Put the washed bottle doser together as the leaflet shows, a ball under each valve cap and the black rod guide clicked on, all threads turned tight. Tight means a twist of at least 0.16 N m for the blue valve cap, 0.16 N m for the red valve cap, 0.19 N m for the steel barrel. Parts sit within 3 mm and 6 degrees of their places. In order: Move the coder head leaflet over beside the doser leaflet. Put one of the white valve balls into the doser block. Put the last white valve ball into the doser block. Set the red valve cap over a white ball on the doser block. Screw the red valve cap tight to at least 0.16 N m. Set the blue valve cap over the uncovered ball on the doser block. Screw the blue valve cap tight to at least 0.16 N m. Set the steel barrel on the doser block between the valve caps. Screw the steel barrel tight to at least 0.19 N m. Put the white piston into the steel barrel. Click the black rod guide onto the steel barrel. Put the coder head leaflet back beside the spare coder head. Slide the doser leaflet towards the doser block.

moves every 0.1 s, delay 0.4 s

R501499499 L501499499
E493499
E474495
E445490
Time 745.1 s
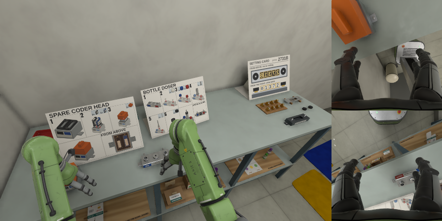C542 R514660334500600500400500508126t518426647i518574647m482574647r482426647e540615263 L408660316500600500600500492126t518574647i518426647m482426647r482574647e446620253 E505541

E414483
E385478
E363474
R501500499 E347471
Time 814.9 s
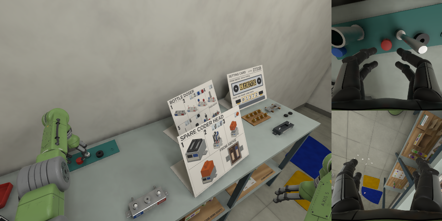C537 R622657311500600500422500563126t518426647i518574647m482574647r482426647e571615257 L385667375500600500594500533044t518530647i518470647m482470646r482530647e419599306 E504536

L500519499m500500501
L500515499
L501509499
L500503499
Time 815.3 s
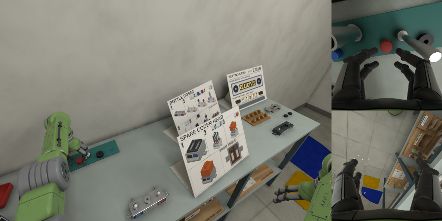C537 R622658311500600500422500563126t518426647i518574647m482574647r482426647e571616257 L385674376500600500594500533035t518526646i518474646m482474646r482525646e419601307 E504536

hold
hold
hold
hold
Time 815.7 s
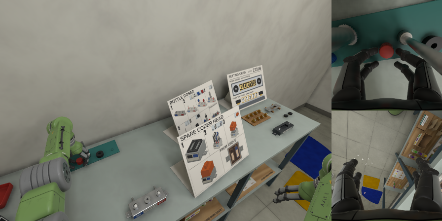C537 R622658311500600500422500563126t518426647i518574647m482574647r482426647e571616257 L385679376500600500594500533039t518527647i518473647m482473647r482527646e418602307 E504536

hold
L501499498
hold
hold
L500498498
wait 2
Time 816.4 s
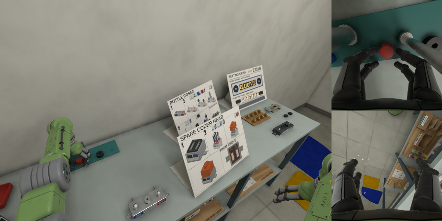C537 R622658311500600500422500563126t518426647i518574647m482574647r482426647e571616257 L385679375500600500594500533039t518527647i518473647m482473647r482527646e419602307 E504536

Lt500495500i500506500m500506499r500495500
Li500510500r500490500
Lt500495500i500505500m500506500r500495500
Li500501500m500505500r500495500
Lt500499499m500505500r500497500
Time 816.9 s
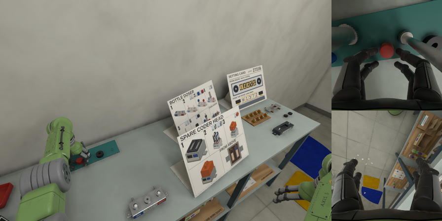C537 R622658311500600500422500563126t518426647i518574647m482574647r482426647e571616257 L385679375500600500594500533038t518527647i518473647m482473647r482527646e419602307 E504536

Lt500496499i500506498m500503499r500496499
Lt500492498i500514496m500508497r500491497
Lt500488496i500519493m500513494r500486494
Lt500488496m500512495r500488495
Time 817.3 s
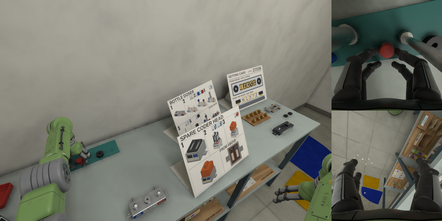C537 R622658311500600500422500563126t518426647i518574647m482574647r482426647e571616257 L385678375500600500594500533030t518523647i518477647m482481647r482519647e418602307 E504536

Lt500486496i500519494m500508497r500492497
hold
hold
Li500519493m500503499
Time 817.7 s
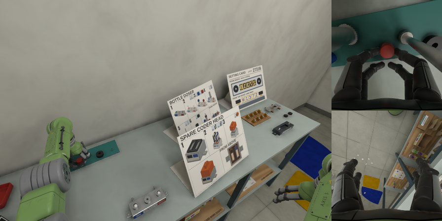C537 R622658311500600500422500563126t518426647i518574647m482574647r482426647e571616257 L385679375500600500594500533026t518522647i518479646m482491642r482508642e419602307 E504536

L501492499
L501480499e502501498
L510473495500503500500e508507492
L526473487500508500500
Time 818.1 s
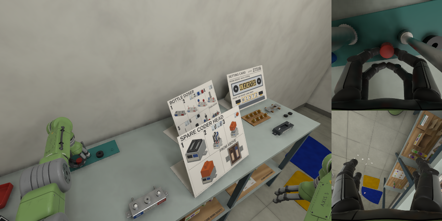C537 R622658311500600500422500563126t518426647i518574647m482574647r482426647e571616257 L385679375500600500594500533026t518521647i518479647m482493642r482506642e419602307 E504536

L539477482500511500500
L545484479499512500500
L547488479499513499500
L547492479499513499500
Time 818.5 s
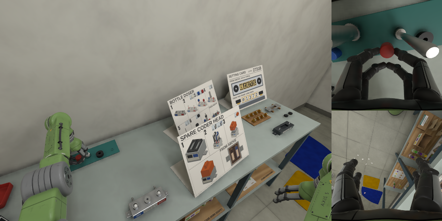C537 R622658310500600500422500563126t518426647i518574647m482574647r482426647e571616257 L390669373500600501596500528026t518521647i518479647m482493642r482506642e423606302 E504536

L547494479499512499500
L547495479499512499500
L548495479499512499500
L548496479498512499500
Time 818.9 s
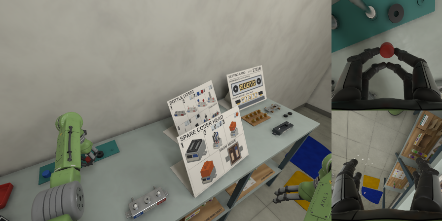C537 R622658311500600500422500563126t518426647i518574647m482574647r482426647e571616257 L407664366499600501599501512026t518521647i518479647m482493642r482506642e431610294 E504536

L548496478498512499500
L548497478499512499500e517504480
Re501500501 L548498479499512499500e515510482
L547499479499513499500
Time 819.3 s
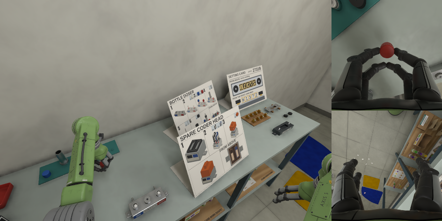C537 R622658311500600500422500563126t518426647i518574647m482574647r482426647e571616257 L427661357499600501600501494026t518521647i518479647m482493642r482506642e442612283 E504536

L547500479499513499500
L547500478499512499500
L548501478499512499500
L548502479499512499500
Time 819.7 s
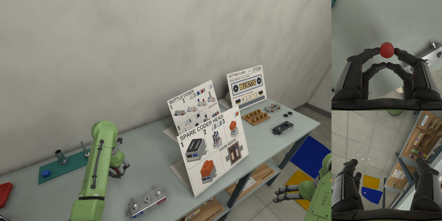C537 R622657311500600500422500563126t518426647i518574647m482574647r482426647e571615257 L450659347499600501596501473026t518521647i518479647m482493642r482506642e451614272 E504536

L547503479499512499500
L546506479499512499500
L539509482499511499500
L527512487500508499500
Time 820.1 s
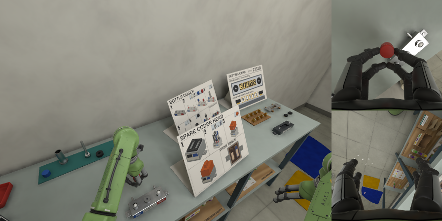C537 R622657311500600500422500563126t518426647i518574647m482574647r482426647e571615257 L468659339499600501591501458026t518521647i518479647m482493642r482506642e454614266 E504536

L515511492500504499500
L505506496
hold
hold
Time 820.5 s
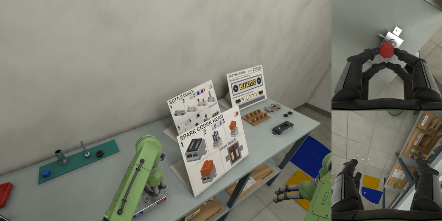C537 R622657311500600500422500563126t518426647i518574647m482574647r482426647e570615257 L487663331499600500582501443026t518521647i518479647m482493642r482506642e458616261 E504536

hold
hold
L499500499
L498500499
